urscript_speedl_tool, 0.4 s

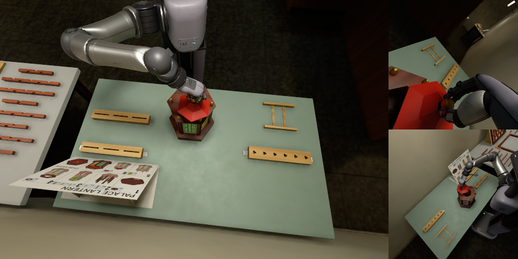R 7 543 328, 0 100 -1, 99 0 -15, 14, tips 13 24 105, 20 50 106, 5 52 105, -9 36 47. Base. Camera 865, 1 93 36, 100 -1 0

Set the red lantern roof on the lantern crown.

speedl(in_tool([0.053, -0.023, 0.086, 0.01, 0.00, -0.06]), a=5)
rq_move(254)
set_thumb([0.000, 0.000, 0.000])
set_index([0.000, 0.000, 0.000])
set_middle([0.000, 0.000, 0.000])
set_ring([0.000, 0.000, 0.000])
set_base([0.000, 0.000, 0.000])
